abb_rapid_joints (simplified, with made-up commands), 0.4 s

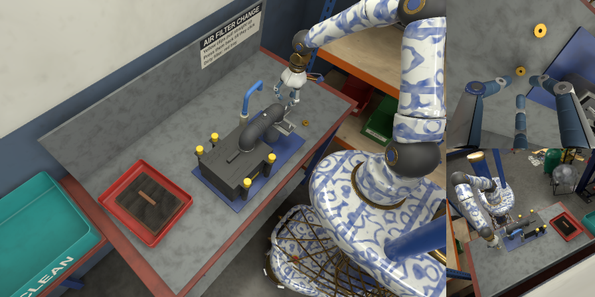R joints 44 39 32 107 -29 43 -86, 483 -145 920, -1 1 -100, 0 100 1, 35, tips 0 -26 147, 22 13 147, -22 13 147. Torso joints 588. Base. Camera 161 575 1725, 36 -39 -85, -73 -69 1
MoveAbsJ [43.8,39.1,31.8,107.0,-28.7,42.7,-85.9], v10, fine, tool0;
g_MoveTo 35.1;
Set_thumb [0.0,-25.8,146.9];
Set_index [21.8,12.8,146.7];
Set_middle [-22.1,12.8,146.5];
Set_torso [588.1];
Set_base [0.0,0.0,0.0];

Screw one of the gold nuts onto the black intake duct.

MoveAbsJ [41.2,42.6,28.5,108.0,-32.0,37.5,-83.0], v100, fine, tool0;
g_MoveTo 36.2;
Set_thumb [0.0,-25.9,147.0];
Set_index [22.4,13.3,146.9];
Set_middle [-22.8,13.2,146.7];
Set_base [0.0,0.2,0.0];
